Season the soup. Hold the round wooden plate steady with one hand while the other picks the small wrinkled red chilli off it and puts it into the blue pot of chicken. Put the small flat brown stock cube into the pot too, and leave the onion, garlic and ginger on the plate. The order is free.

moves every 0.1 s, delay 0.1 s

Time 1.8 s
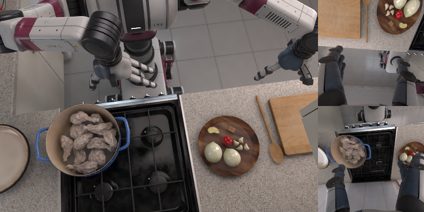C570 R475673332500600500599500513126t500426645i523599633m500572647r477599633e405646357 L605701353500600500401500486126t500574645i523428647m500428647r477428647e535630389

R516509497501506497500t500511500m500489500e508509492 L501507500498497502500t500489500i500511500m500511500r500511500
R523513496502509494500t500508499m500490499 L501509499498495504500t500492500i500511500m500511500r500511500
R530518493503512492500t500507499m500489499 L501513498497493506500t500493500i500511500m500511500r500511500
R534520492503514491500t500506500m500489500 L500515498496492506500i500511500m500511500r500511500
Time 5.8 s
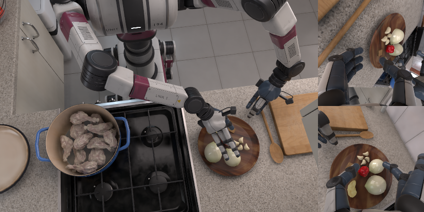C570 R572747313569563465489461409056t500462645i523603629m500536647r477598634e457684347 L597758338463579451453439437035t500527645i523475646m500475646r477475646e576647382

R500524498r500504496e500523496 L491517489t500497500i500503500m500503500r500503500
R500523499e502519498 L493512491i500501500m500501500r500501500
R500522500e501521498 L496509495t500495499i500503500m500503500r500503500
R501518500e499521498 L497507496t500499500i500501500m500501500r500501500
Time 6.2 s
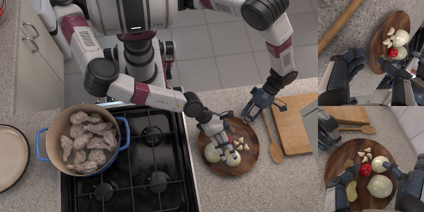C570 R572756312569563465489461409056t500462645i523603629m500536647r477597634e457694345 L594764334463579451453439437030t500524645i523477646m500477646r477477646e577651379

R500514499e499518498 L498506496t500496499i500502500m500502500r500502500
R500510499r500504497 L498504497t500496500i500505500m500505500r500505500
R500507500 L499503499
R500507501 L500503501t500497501i500505500m500505500r500505500
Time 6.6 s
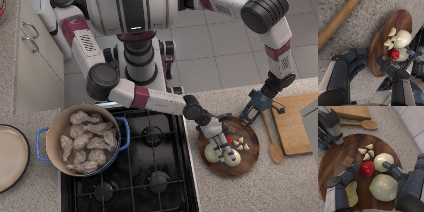C570 R572761312569563465489461409056t500462645i523603629m500536647r477598633e457699345 L594766333463579451453439437022t500521644i523481646m500481646r477481646e577652378

R500507500r500504496 L500503501t500497501i500505500m500505500r500505500
R500506500 L500503500t500496500i500505500m500505500r500505500
R500505500r500504497 Lt500495500i500505500m500505500r500505500
L500501500t500495500i500505500m500505500r500505500
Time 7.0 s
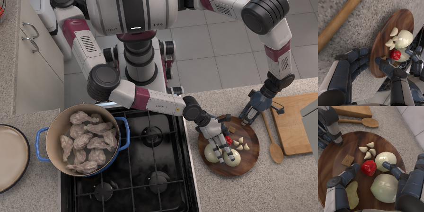C570 R572764312570563465489461409056t500462645i523603629m500536647r477599632e457701345 L594767333463579451453439437013t500517645i523486647m500486647r477486647e577653378

R500501500 Lt500495500i500505500m500505500r500505500
Rt500504500m500496500r500501499 Lt500495500i500505500m500505500r500505500
Rt500505500m500495500 Lt500495500i500505500m500505500r500505500
Rm500495500 Lt500501500i500505500m500505500r500505500
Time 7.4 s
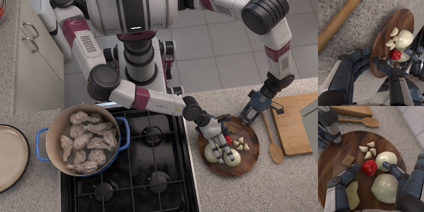C570 R572764312570563465489461409053t500464645i523603629m500535647r477603629e457701345 L594767333463579451453438437005t500513645i523491647m500491647r477491647e578653378

Rt500505500m500495500 Lt500498499i500501500m500501500r500501500
Rt500505500m500495500 Lt500495498i500501499m500502499r500501499
Rt500505500m500495500 Lt500491496i500502498m500502498r500501498
Rt500505500m500494500 Lt500490496m500504498r500503498
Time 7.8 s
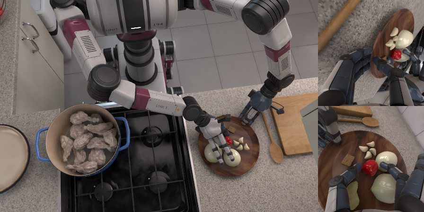C570 R572764312569563465489461409041t500470645i523603629m500528647r477602629e457701345 L594767333463579451453439437003t500513645i523493646m500492647r477493646e578653378

Rt500505500m500494500
Rt500505500m500495500 Li500503499
Rt500501499m500497499
Rt500504499i500497503m500492498r500497502
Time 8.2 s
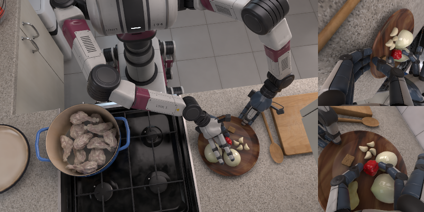C570 R572764312570563465489461409035t500473645i523603629m500525647r477602629e457701345 L593767333463579451453439437002t500512645i523494646m500492646r477493646e577653378

Rt500505498i500494505m500491497r500494505
Rt500506499r500494505
Ri500494505m500492498r500494505
Rt500506499i500494505m500492498r500494505
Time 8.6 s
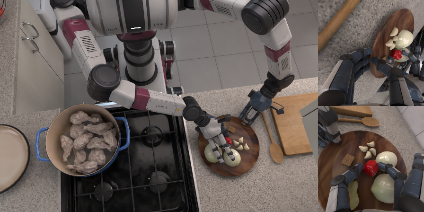C570 R572764312570563465489461409033t500473645i523597634m500524646r477596634e457701345 L593767333463579451453439437002t500512645i523494646m500492646r477493646e577653378

Ri500494505r500493505
Ri500494504r500493504
hold
R500497500i500499501m500491498r500495503
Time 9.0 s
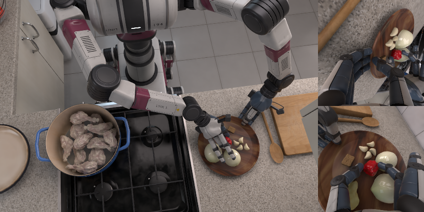C570 R572764312570563465489461409033t500473645i523590639m500524647r477588640e457701345 L593767333463579451453439437002t500512645i523494646m500492646r477493646e577653378

R500492500i500497502r500493504
R500483500
R500474500i500498501
R500464500
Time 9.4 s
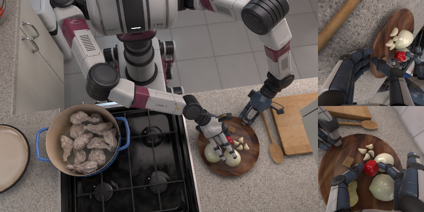C570 R572759312570563465489461409033t500473645i523588641m500524647r477582643e457698345 L593767333463579451453439437002t500512645i523494646m500492646r477493646e577653378

R500453500i500499500
R496448500500501501500i500498501e491470500
R489447499502503501500i500497502
R479452498504506502500t500507498i500496502
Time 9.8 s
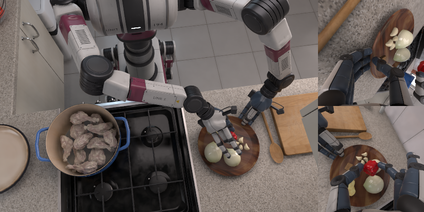C570 R569737312568563464487462409033t500473645i523586641m500524647r477581644e453683345 L593767333463579451453438437002t500512645i523494646m500492646r477493646e577653378

R468458496505510504500m500489497r500498501
R459469495506513505500t500508498m500488497r500497501
R452480494508515506500t500509498i500496502m500487496e470476499
R448489493509516506500i500496502r500498501e468480499 Lm500505498r500502500
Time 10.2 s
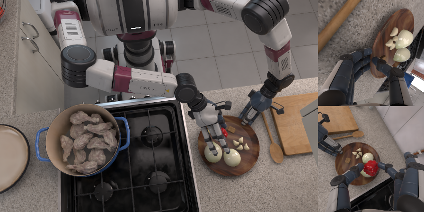C570 R553723310557571458473468409032t500473645i523582643m500524647r477579645e442670345 L594767333463579451453438437002t500512645i523494646m500492646r477493646e577653378

R447493493509516506500i500496502e470482500
R446495494509516507500m500487496e471484501
R446497493509516507500e471488501
R446497492509517507500e471488503
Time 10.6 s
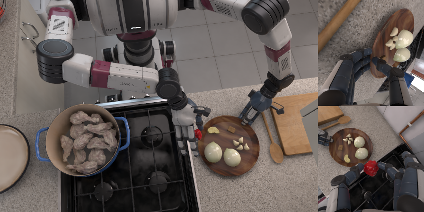C570 R530720307541580457455477414032t500474645i523579645m500524647r477578645e428663345 L594767333463579451453439437002t500512645i523494646m500492646r477493646e578653378

R446498492509517507500e473490503
R446497493509517507500e471491504
R445498493509517506500e474492504
R445499492509516506500e475494504
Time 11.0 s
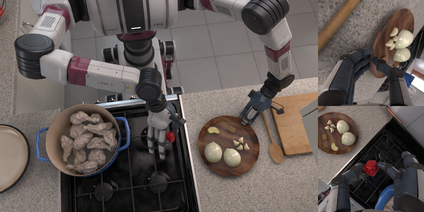C570 R507719304524588459437482424032t500474645i523579645m500524647r477578645e416659347 L594767333463579451453439437002t500512645i523494646m500492646r477493646e577653378

R446499492509516507500e476496504
R446499492509517507500e477498504
R446500492509517507500e477498505
R445501492509517507500e478499505
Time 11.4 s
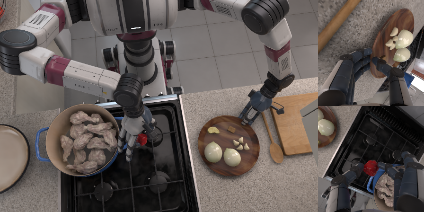C570 R484719302508594467422485439032t500474645i523579645m500524647r477578645e405658349 L594767333463579451453439437002t500512645i523494646m500492646r477493646e577653378

R445501492508517507500e478500505
R445501492508517507500e481501504
R445501491509516507500e482502504
R446505491509516507500e483506502
